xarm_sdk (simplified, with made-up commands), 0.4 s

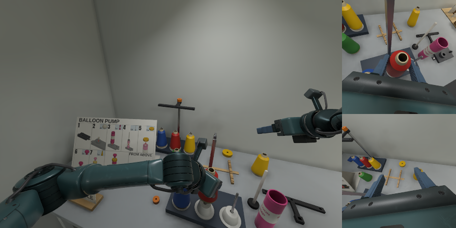R 485 -401 317, 79 0 -61, -1 -100 0, 80. L 415 -163 186, 42 -58 -70, -81 -58 0, 53. Base. Head -5 24. Camera 121 -8 558, 91 -8 -41, -9 -100 0
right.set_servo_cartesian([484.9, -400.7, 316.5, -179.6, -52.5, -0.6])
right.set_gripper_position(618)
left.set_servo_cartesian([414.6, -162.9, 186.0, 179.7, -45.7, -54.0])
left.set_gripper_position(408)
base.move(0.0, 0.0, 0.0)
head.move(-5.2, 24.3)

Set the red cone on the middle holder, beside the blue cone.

right.set_servo_cartesian([484.8, -400.6, 316.5, -179.6, -52.6, -0.6])
left.set_servo_cartesian([414.0, -162.1, 129.7, 179.6, -45.7, -54.0])
left.set_gripper_position(331)
base.move(0.1, 0.0, 0.0)
